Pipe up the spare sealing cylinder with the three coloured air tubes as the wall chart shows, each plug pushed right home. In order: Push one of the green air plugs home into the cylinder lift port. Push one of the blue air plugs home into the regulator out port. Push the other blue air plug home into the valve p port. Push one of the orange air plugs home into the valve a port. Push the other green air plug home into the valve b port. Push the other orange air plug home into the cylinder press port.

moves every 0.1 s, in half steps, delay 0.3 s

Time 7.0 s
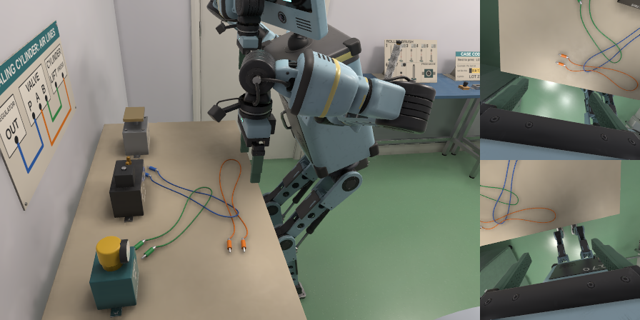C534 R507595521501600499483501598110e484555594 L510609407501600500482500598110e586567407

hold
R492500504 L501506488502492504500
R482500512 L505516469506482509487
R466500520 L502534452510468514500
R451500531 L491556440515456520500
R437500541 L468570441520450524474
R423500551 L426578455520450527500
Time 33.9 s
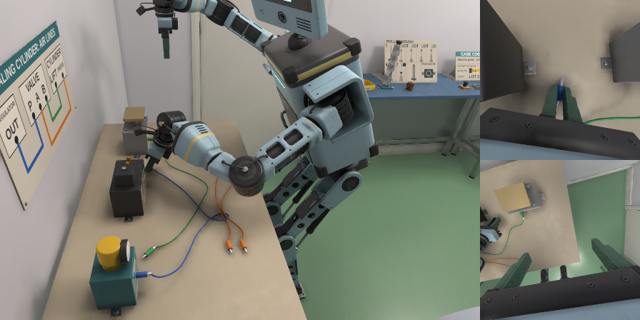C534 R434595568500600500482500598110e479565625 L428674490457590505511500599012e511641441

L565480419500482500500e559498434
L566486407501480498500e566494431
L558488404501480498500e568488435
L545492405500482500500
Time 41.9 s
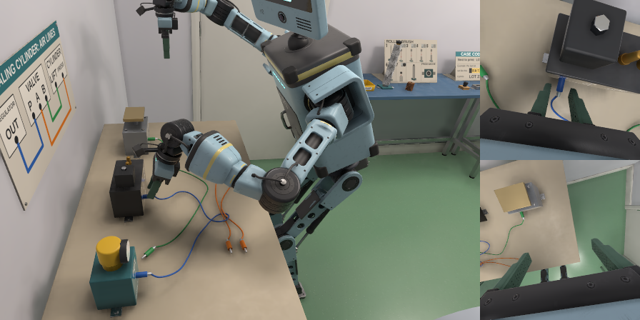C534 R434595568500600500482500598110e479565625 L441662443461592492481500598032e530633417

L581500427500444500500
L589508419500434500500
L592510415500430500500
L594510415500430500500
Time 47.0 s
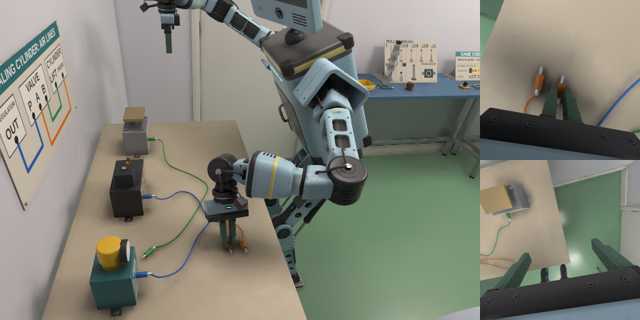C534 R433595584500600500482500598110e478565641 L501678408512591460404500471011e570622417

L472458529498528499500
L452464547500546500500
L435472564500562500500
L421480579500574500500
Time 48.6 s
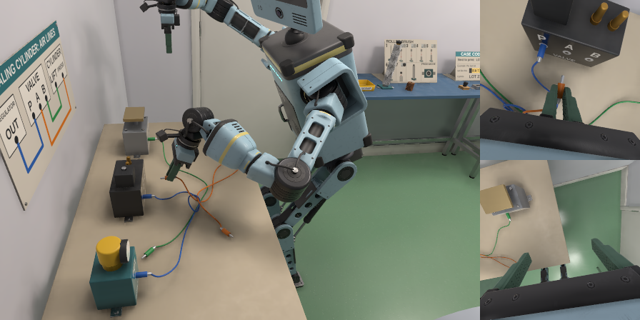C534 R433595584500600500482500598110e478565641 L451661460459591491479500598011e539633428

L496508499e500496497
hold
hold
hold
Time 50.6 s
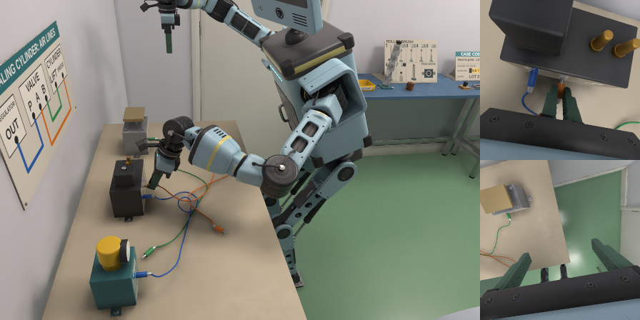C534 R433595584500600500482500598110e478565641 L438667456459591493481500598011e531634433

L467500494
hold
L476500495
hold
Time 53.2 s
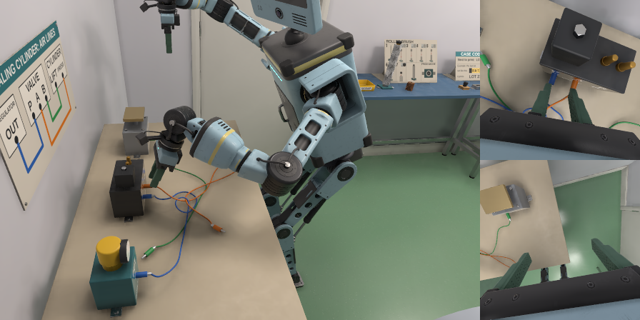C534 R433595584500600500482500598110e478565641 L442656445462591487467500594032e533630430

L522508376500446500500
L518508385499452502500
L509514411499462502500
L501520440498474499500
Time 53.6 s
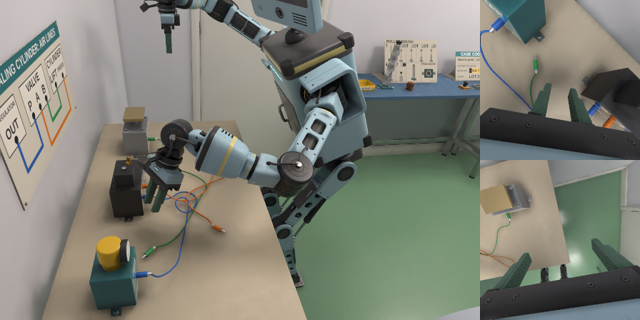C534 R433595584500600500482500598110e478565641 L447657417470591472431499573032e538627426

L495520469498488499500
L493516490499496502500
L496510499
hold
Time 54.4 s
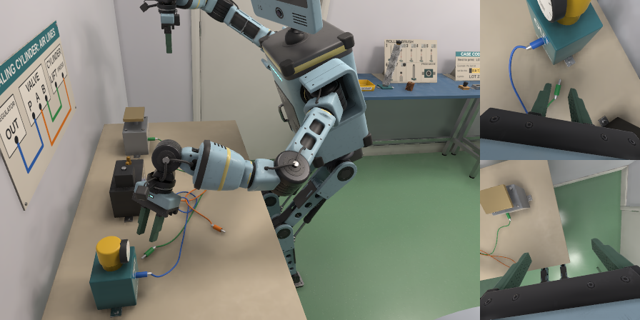C534 R433595584500600500482500598110e478565641 L448662399478591465415499552032e536627427

L501550506500502500500e508512499
L502548504500502500500
L502540501500502500500
L500528503
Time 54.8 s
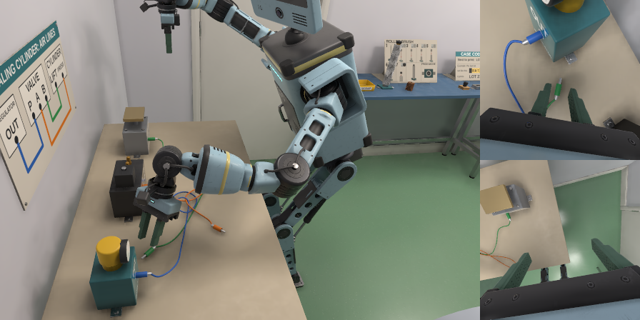C534 R433595584500600500482500598110e478565641 L449669400478591464415500553032e537629428

L499518502
L500508500
hold
hold
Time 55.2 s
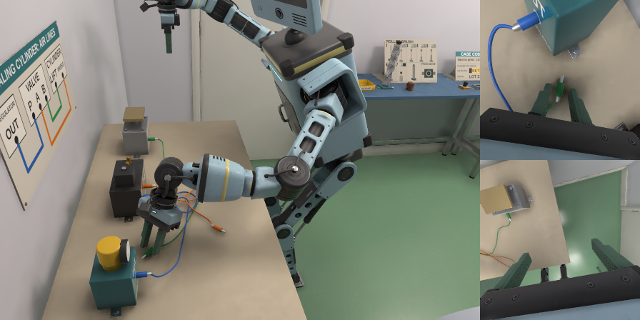C534 R433595584500600500482500598110e478565641 L449676400477591464416500554032e538631428

hold
L500504500
L500508500500500500468
hold
hold
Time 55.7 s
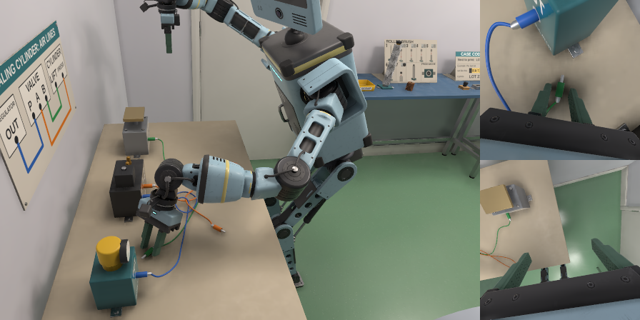C534 R433595584500600500482500598110e478566641 L449677400477591465416500554032e538631428

hold
hold
hold
L498500499
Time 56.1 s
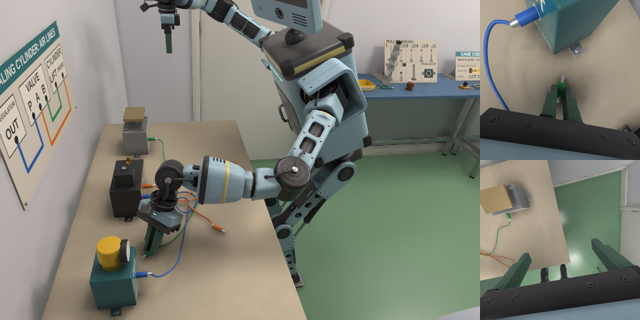C534 R433595584500600500482500598110e478566641 L449678400477591465416500554011e538632428

L498492499
L500482500
L503468507500502500500
L502456518500506500500
L500452542500514500500
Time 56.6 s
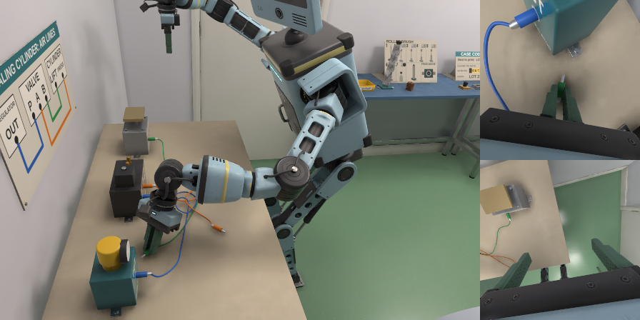C534 R433595584500600500482500598110e478566641 L449677400477591465416500554011e538632428

L500454566500522500500
L500460593500530500500
L499466612501536498500
L500472620500538497500e497498500
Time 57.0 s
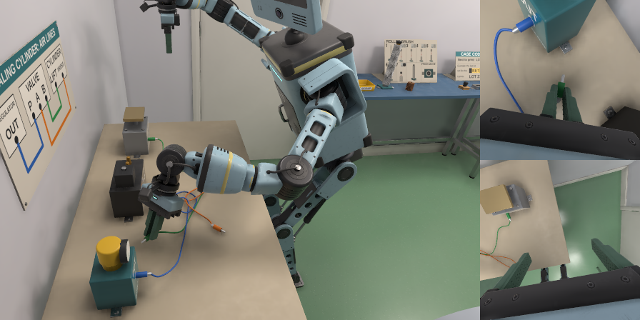C534 R433595584500600500482500598110e478565641 L449667407474591466420500561011e539629427

L501476623500538500500e490498503
L501482623500540500500
L501492626501540498500
L501498623501538498500
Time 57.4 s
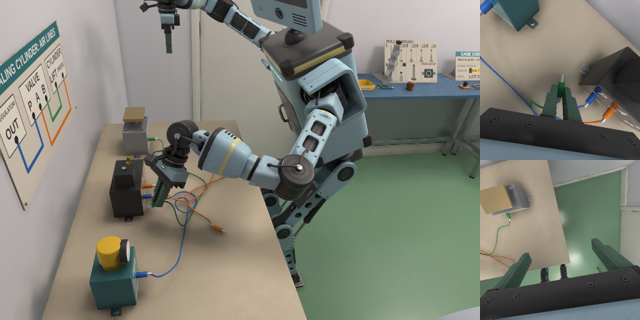C534 R433595584500600500482500598110e478566641 L449660432466590474440501580011e540629426

L500504618500538500500
L495512597500532500500
L491522572501524498500
L487530540503514500500
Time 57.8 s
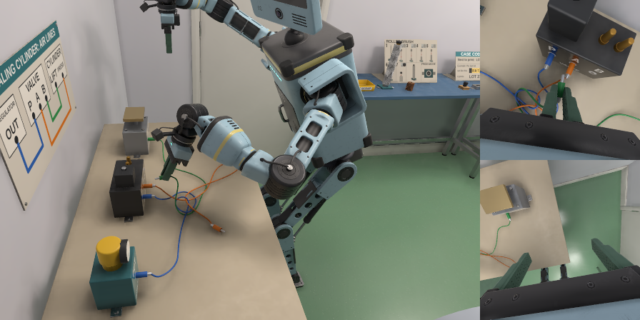C534 R433595584500600500482500598110e478566641 L449658459460591485466501594011e535631429

L484534516502506501500e497508508
L485526504
L491516499
L496510499
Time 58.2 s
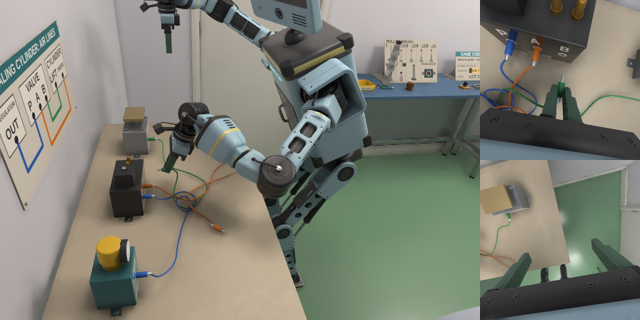C534 R433595584500600500482500598110e478566641 L447663472459591492481500598011e530635434

hold
hold
L501500498
hold
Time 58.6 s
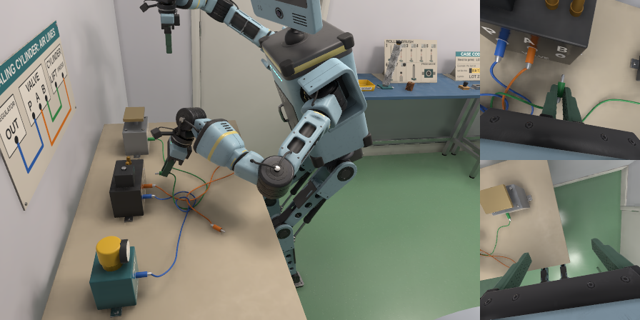C534 R433595584500600500482500598110e478565641 L445667473459591492482500598011e530636435

hold
L493500495
L485500490
L479500485
L477500481
L479500485
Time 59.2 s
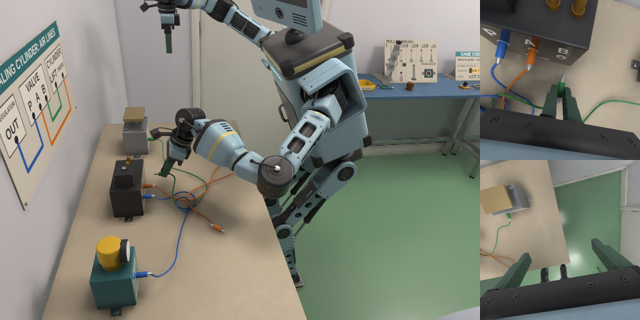C534 R433595584500600500482500598110e478565641 L444667472459591492482500598011e530636435

L481500492
L482500497
L484500498
L490500497
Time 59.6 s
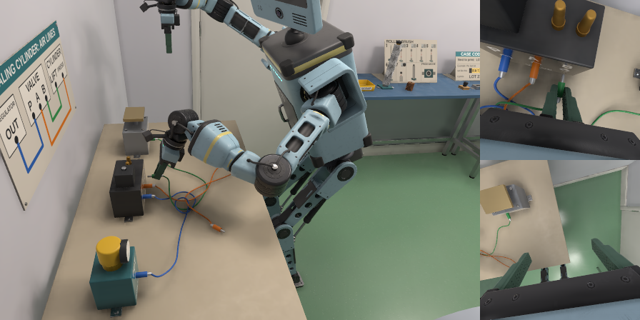C534 R433595584500600500482500598110e478565641 L439667468459591492482500598011e528636436

L491500499
hold
hold
hold
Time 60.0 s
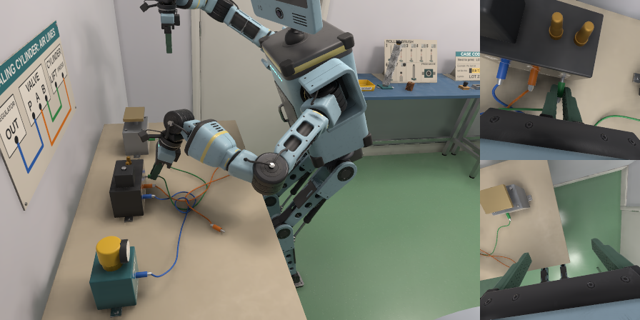C534 R433595584500600500482500598110e478565641 L437667468459591492482500598011e526635437

L485500497
L476500495
L472500495
L469500492
L470500494
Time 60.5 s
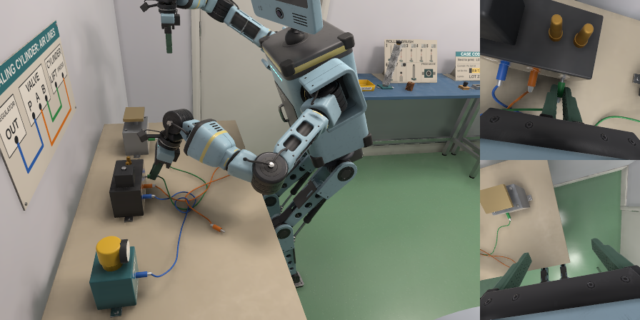C534 R433595584500600500482500598110e478565641 L436667468459591492482500598011e525635438

hold
hold
hold
L491502496499500504500
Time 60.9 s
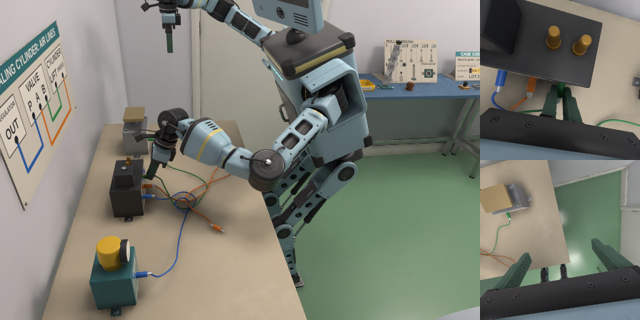C534 R434595584500600500482500598110e478565641 L434667467461592493482500598011e523635440

L501500498500500503500
L503500500
hold
hold
hold
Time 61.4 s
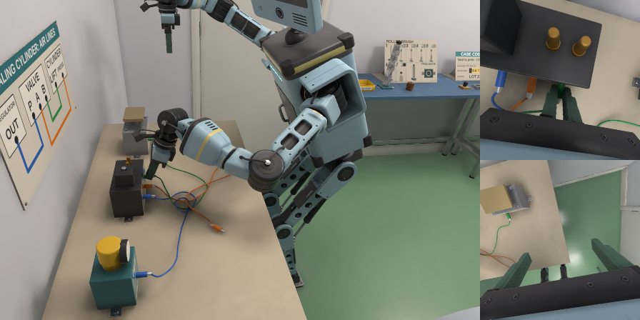C534 R433595584500600500482500598110e478565641 L434667467461592493482500598011e523635439

L502500501498500499521
hold
hold
hold
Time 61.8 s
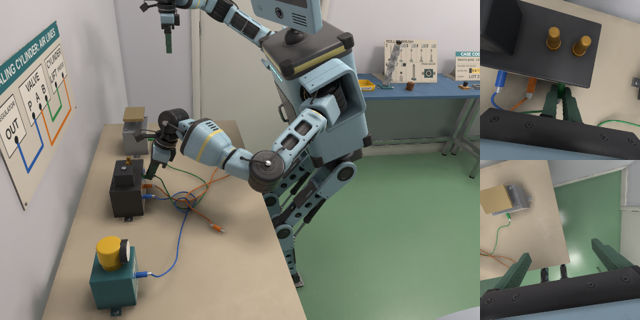C534 R433595584500600500482500598110e478565641 L434667467460591493482500598011e523635439

hold
hold
L503492500
L507484500
L513470502502498501500
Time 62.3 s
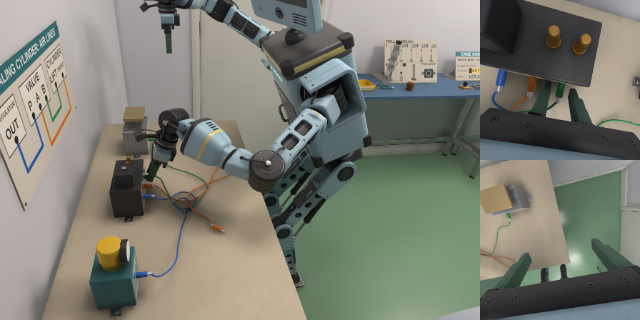C534 R433595584500600500482500598110e478565641 L434667467461592492482501598032e523635439

L520460500500494500500
L529462486500480500500
L539472476500464500500
L548486463500446500500e517494483
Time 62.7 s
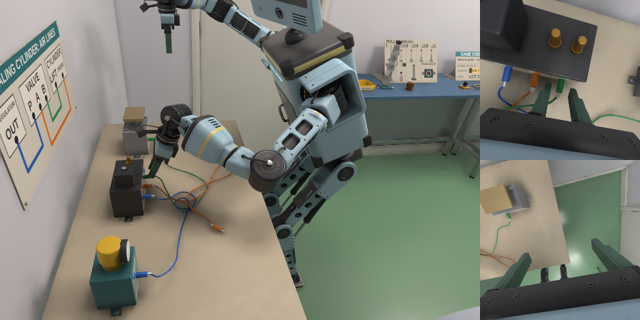C534 R433595584500600500482500598110e478565641 L436662468460591492481500598032e524634438

L556498452500432500500
L561504445500422500500e522498483
L563508442501418498500e522476476
L565508443501418498500e521456471
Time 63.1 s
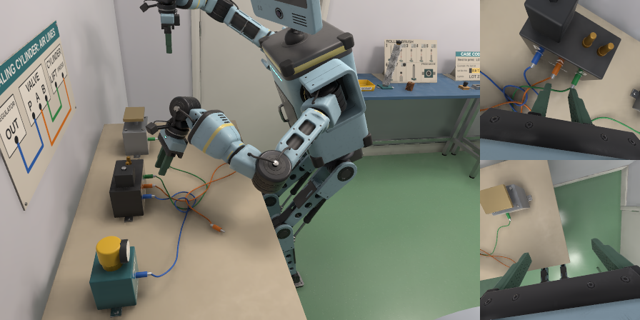C534 R433595584500600500482500598110e478566641 L446657461465591479450500587032e527632435

L566508446500416500500e522448469
L566508446500416500500e523448472
L567508447500416500500e523450475
L566508449500416500500e523452477
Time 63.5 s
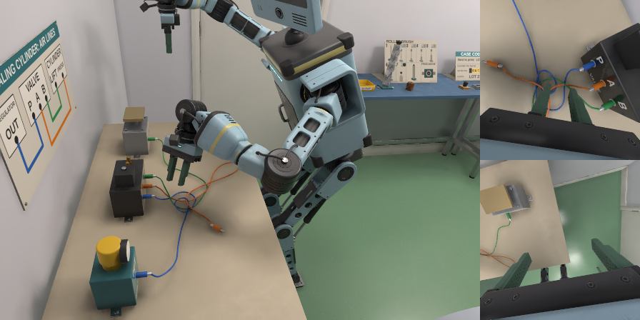C534 R433595584500600500482500598110e478565641 L460658449483591463409500541032e532627430

L568508450500418497500e527454480
L566506452501418498500e530460482
L564506455500418500500e534476483
L559508459500424500500
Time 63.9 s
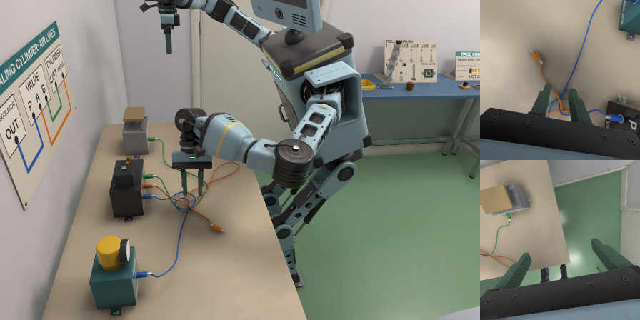C534 R433595584500600500482500598110e478566641 L475660437509591459402500479032e537616424

L550506464500434500500
L535502476498452499500
L522502486498470499500
L510502493500486500500
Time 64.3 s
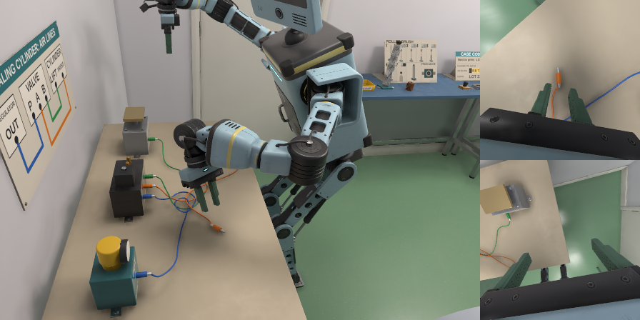C534 R433595584500600500482500598110e478566641 L488661427530591471431500427032e545611420

L502500497
hold
hold
L500512500
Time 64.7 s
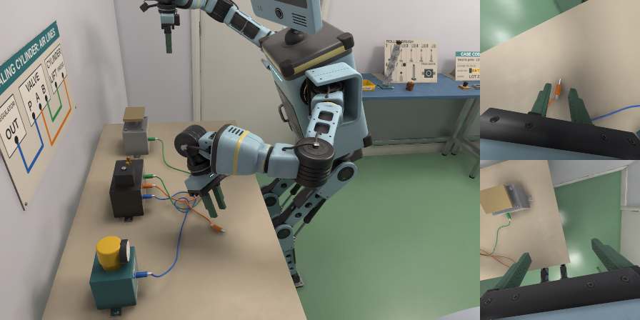C534 R433595584500600500482500598110e478566641 L493662424536591478447500415032e548611419

L498524499500502500500
L496540499
L496552499500502500500
L497550500
L500542500
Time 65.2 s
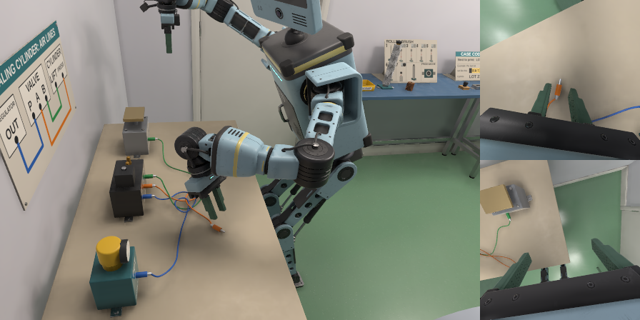C534 R433595584500600500482500598110e478566641 L493664424536591477446500416032e548612419

L500530500
L500518500
L499508502
hold
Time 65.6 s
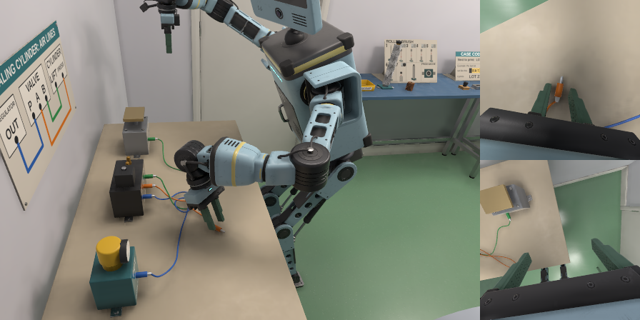C534 R433595584500600500482500598110e478566641 L492675424536590477446500416032e547615420

hold
hold
L501502498
L501502498500500500468
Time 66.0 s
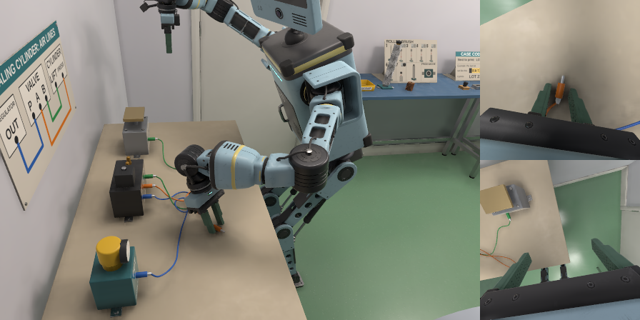C534 R433595584500600500482500598110e478566641 L492677424535591477446500416032e547616420

L500502500
hold
hold
L500500500
L500492500
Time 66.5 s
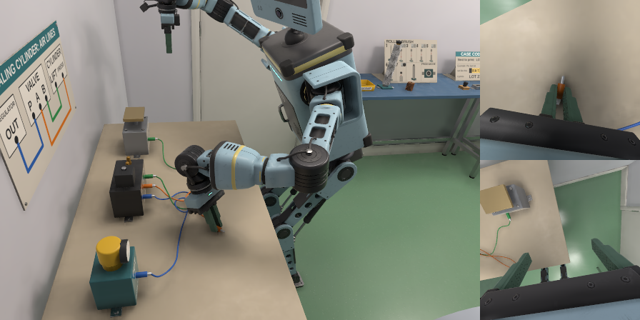C534 R433595584500600500482500598110e478566641 L492677424535591477446500416011e547616420

L500480500502502501500
L496466502500506500500
L490456507500514500500e493482500
L474454519500532500500e483480503
L460460528500552500500
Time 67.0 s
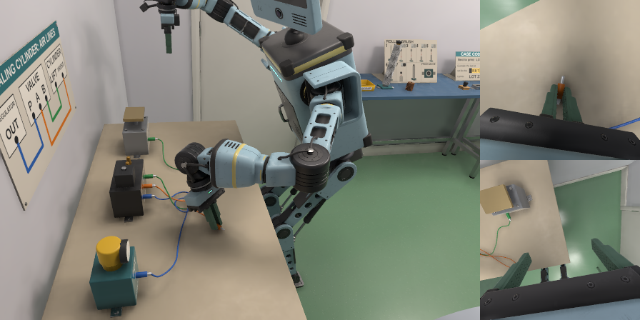C534 R433595584500600500482500598110e478566641 L492674424535591477445500417011e548616420

L446468538500568500500
L436472545500580500500
L431474549500586500500
L431476552499586502500e468486514
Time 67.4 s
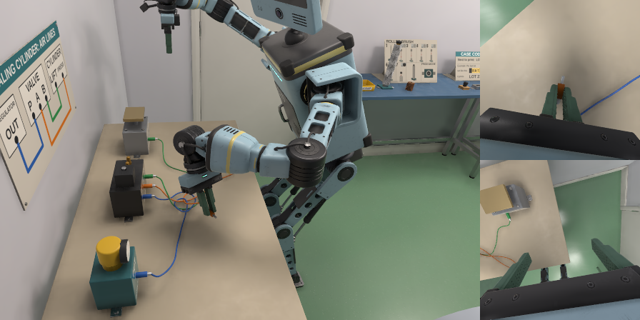C534 R433595584500600500482500598110e478566641 L485665429526591467422500437011e544612420

L437480558499582502500e475484511
L445484567500580500500e477490511
L457490577500578500500e481496509
L465494588500574500500e480498510
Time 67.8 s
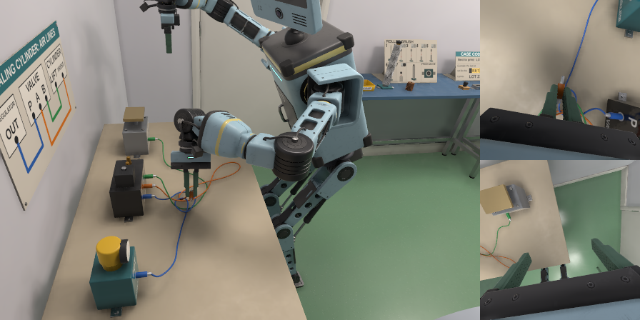C534 R433595584500600500482500598110e478565641 L470659440501591458400500497011e537611423

L470496594500570500500e475500514
L472498598502570501500e474500516
L475500600502568501500e474502516
L476498599500566500500e472502519
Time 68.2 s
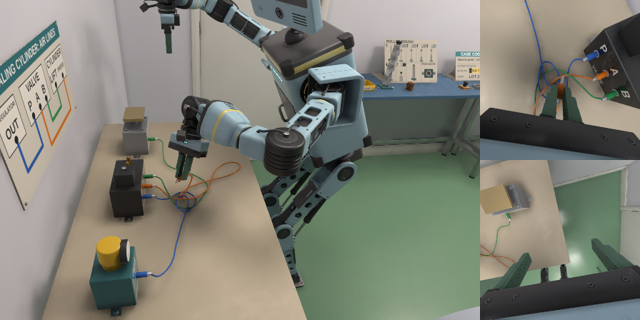C534 R433595584500600500482500598110e478565641 L461657458478591464415500553011e532609426

L476500596500558500500e465502524
L477500591502546501500e461502531
L478500585500530500500e456504537
L479498581500516500500e451502544
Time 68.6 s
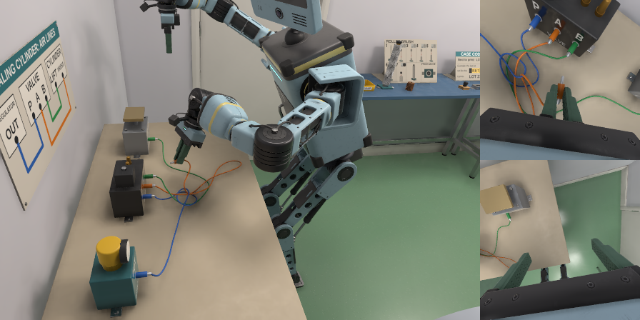C534 R433595584500600500482500598110e478565641 L455657480463591479452500588011e525609430

L479502578500510500500e450502550
L479502578502508501500e453504552
L480498577502506501500e454502558
L480500577500504500500e455500559
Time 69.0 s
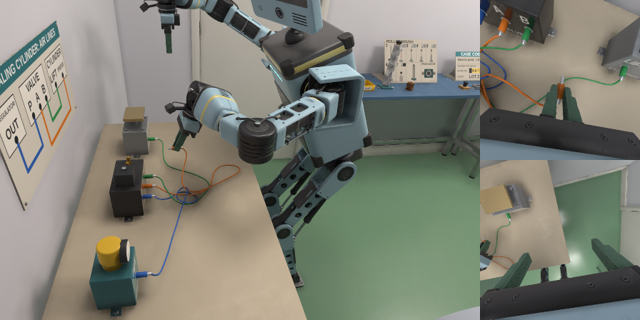C534 R433595584500600500482500598110e478565641 L450657499460591488471500596011e515610439

L478502575500506500500e458502563
L478500575500506500500e463500559
L480500577502506501500e465500563
L480502577502506501500e469500564
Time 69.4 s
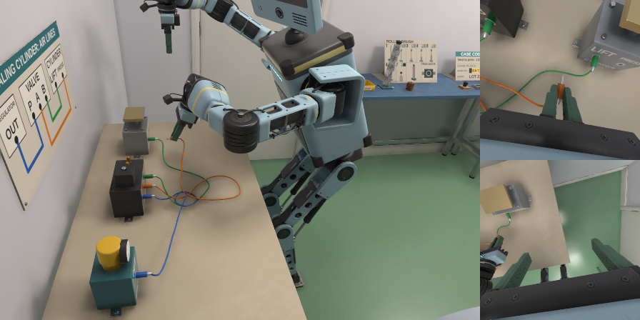C534 R433595584500600500482500598110e478565641 L446658516459591490476500597011e505610451

L479504571
L476508564500504500500
L476518554500504500500
L474524543
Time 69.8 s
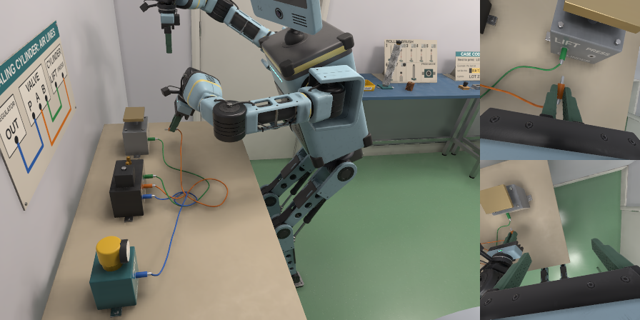C534 R433595584500600500482500598110e478566641 L441658533458591492480500598011e497610465

L475528531
L477526523
L484520516
L491512509
